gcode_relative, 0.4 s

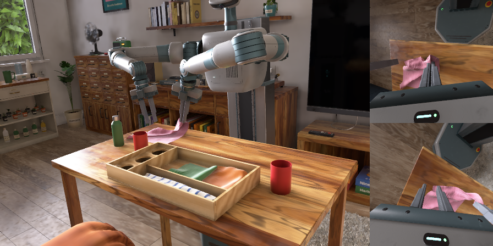R 409 -295 52, -3 20 -98, -34 92 19, 34. L 386 -105 75, -10 -32 -94, -23 93 -29, 2. Base. Camera 1425 802 460, -73 -63 -28, -64 77 -6

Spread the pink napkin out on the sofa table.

T1 G91 G1 X-3.4 Y16.8 Z-0.9 A-2.9 B-0.9 C0.1 S34.0
T2 G91 G1 X0.4 Y2.7 Z-0.8 A-0.1 B4.3 C12.3 S0.0
